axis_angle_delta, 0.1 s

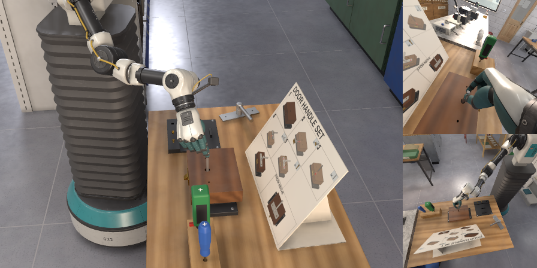R 533 -661 143, 35 1 -94, 12 -99 3, 0, tips 15 39 124, 16 57 125, 6 45 63, -10 43 56, -22 42 51. Base. Camera 671 -1725 1010, -11 79 -60, 99 13 -1

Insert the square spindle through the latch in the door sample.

position: 0.0 0.0 -0.8; gripper: 0.0; thumb: 0.1 1.0 -0.4; index: 0.2 -1.0 -0.3; middle: 0.0 0.0 0.0; ring: 0.0 0.0 0.0; little: 0.0 0.0 0.0
base: 0.0 0.0 0.0
